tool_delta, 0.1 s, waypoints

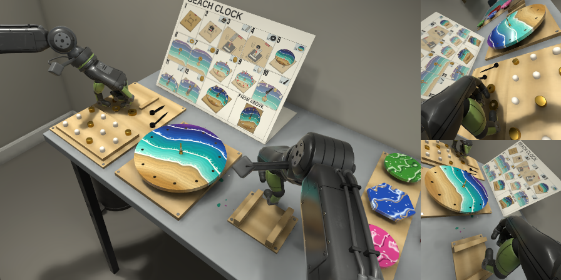R 139 492 391, 0 100 0, -13 0 99, 10, tips 17 29 106, 17 65 107, 6 43 74, -10 40 66, -22 39 60. L -240 561 727, 5 100 -1, -100 5 8, 16, tips 17 -25 107, 17 -68 108, 6 -43 75, -10 -40 66, -22 -39 60. Base. Camera 571, 4 68 73, 100 -6 0

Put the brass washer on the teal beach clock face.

R500500500500500501499t500499500i500500500m500499500r500500499l500500500 L500500507500500500499t500499500i500500500m500500500r500500499l500500500 B500500500
